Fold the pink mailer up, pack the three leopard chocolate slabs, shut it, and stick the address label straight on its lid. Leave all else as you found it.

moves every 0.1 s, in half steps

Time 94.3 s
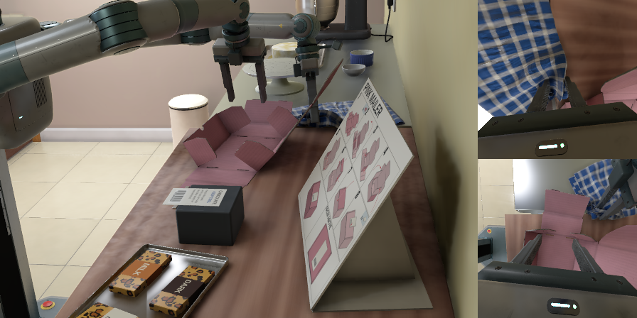C522 R498626660510596527595499468079e433558583 L546649680506596472492472404055e461586729

R445516332 L474398533510510500500
R443528338 L450396542520520501500
R448550355 L424418546526526500500
R456576377 L403446550527528501500
R468612410e482558421 L387472550523526503500e470466589
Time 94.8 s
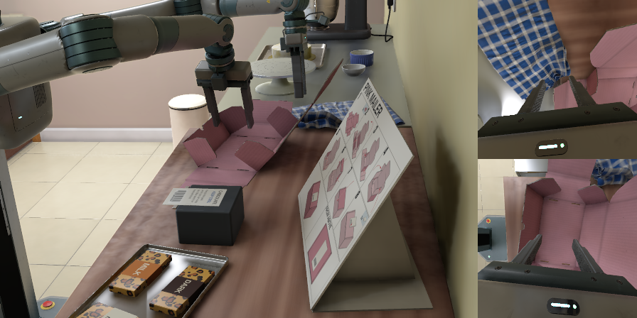C522 R489635631510596528595500468079e426559552 L534632688503599484479485403062e458574738

R478634438 L379492551521526506500
R485622467 L377508544515522507500
R491590485 L381526535512518507500
R497560495 L413540522
R497544497 L446552510
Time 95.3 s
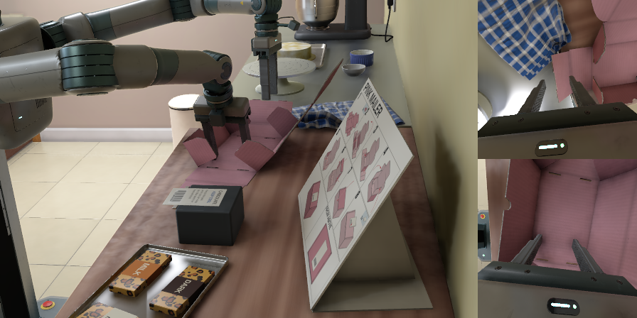C522 R487653625509596528595500468079e425569545 L513635696499600493467494406062e451572757

R497538497 L478574505
L496590505
L499578494
L497548485499500502484
L493504477
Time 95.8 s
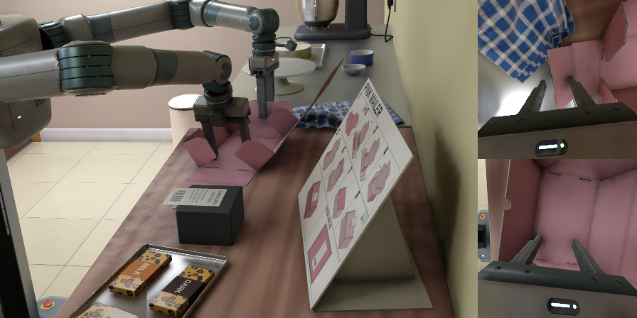C522 R487653625510596528595500468079e425570545 L511649695498600493467493406047e451579758

L491470470501500498464e504478485
L487460462504500488500
L482466455509500479490
L479484452509500479485
L479498462506500487492
